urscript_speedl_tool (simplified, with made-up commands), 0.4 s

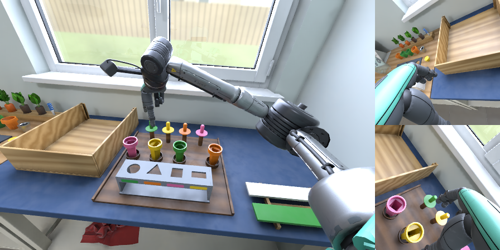R -115 230 427, 0 100 0, -37 0 93, 91, tips 15 -6 124, 24 100 125, 6 100 125, -10 40 66, -21 39 60. L -474 193 173, 0 100 0, 43 0 -91, 96, tips 15 12 123, 21 -106 124, 4 -106 125, -13 -107 122, -28 -104 102. Base. Head -25 24. Camera 453, 3 52 85, 100 -6 0

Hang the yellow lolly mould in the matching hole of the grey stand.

right: speedl(in_tool([-0.020, 0.005, 0.183, 0.00, 0.00, 0.08]), a=5)
right: rq_move(13)
right: set_thumb([0.000, 0.000, 0.000])
right: set_index([0.000, 0.000, 0.000])
right: set_middle([0.000, 0.000, 0.000])
right: set_ring([0.000, 0.000, 0.000])
right: set_little([0.000, 0.000, 0.000])
left: speedl(in_tool([0.000, 0.000, 0.000, 0.00, 0.00, 0.00]), a=5)
left: rq_move(0)
left: set_thumb([0.000, 0.000, 0.000])
left: set_index([0.000, 0.000, 0.000])
left: set_middle([0.000, 0.000, 0.000])
left: set_ring([0.000, 0.000, 0.000])
left: set_little([0.000, 0.000, 0.000])
set_base([0.000, 0.000, 0.000])
set_head([0.00, 0.00])
